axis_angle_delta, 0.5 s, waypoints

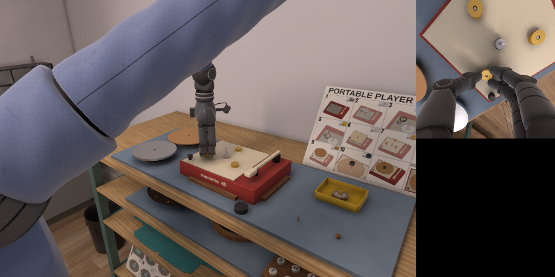R 700 -60 89, -1 1 -100, -68 -73 0, 12, tips 0 -19 176, 15 17 178, -15 15 176. Base. Camera 29 -657 506, 69 61 -39, 65 -76 -3

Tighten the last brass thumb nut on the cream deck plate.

position: 0.1 -0.4 -0.1; rotation: -0.01 0.00 -1.00 56.3; gripper: 0.0; thumb: 0.0 0.9 -0.3; index: 0.0 -0.6 -0.2; middle: 0.0 -0.2 -0.1
base: 0.0 0.1 0.0
